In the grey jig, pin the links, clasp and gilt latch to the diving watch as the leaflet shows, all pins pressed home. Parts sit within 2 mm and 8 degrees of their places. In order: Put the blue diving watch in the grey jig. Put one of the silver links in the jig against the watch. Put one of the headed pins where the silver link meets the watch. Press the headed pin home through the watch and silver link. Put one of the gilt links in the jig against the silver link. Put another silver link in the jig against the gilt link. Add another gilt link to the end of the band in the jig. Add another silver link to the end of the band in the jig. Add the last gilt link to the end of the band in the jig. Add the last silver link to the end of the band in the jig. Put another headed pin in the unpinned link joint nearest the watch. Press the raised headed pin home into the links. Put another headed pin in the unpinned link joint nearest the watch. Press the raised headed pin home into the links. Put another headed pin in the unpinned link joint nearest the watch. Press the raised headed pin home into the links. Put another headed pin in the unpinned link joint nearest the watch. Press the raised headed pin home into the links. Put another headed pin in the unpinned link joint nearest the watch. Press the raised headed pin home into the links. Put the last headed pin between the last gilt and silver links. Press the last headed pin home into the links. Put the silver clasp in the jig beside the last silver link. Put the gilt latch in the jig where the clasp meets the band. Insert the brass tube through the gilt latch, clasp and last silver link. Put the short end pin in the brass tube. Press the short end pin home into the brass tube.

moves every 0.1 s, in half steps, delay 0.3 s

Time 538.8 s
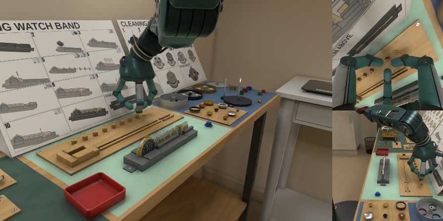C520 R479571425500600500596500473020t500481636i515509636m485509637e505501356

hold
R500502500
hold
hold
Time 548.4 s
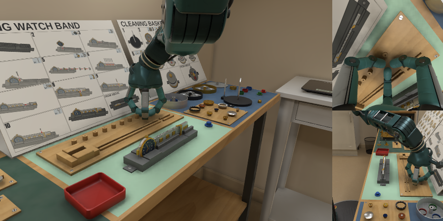C520 R486576426500600500589500455011t500486636i512507636m488507636e508504354

R505500498
R505502498
R506502496
R506502496
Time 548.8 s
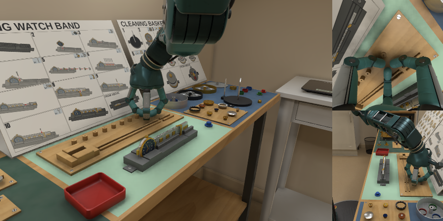C520 R487576425500600500589500455012t500485636i512507636m488507636e509504353

hold
R500498500
R500494500
R498490499
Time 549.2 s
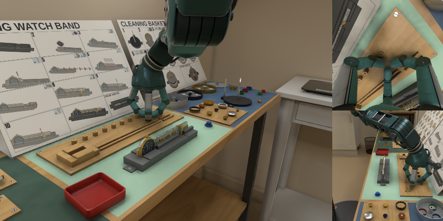C520 R488576425500600500589500455012t500485636i512507636m488507636e509504353

R494486499
R490484498
hold
R496498498
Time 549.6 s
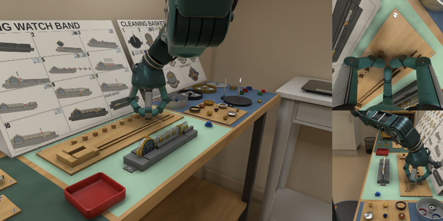C520 R488575425500600500589500455012t500485636i512507636m488507636e509505352

hold
hold
R496498500500496500500t500497500i503502500m497502500
R490496498502492501500t500493500i506504500m493504500
R486496498502488501500
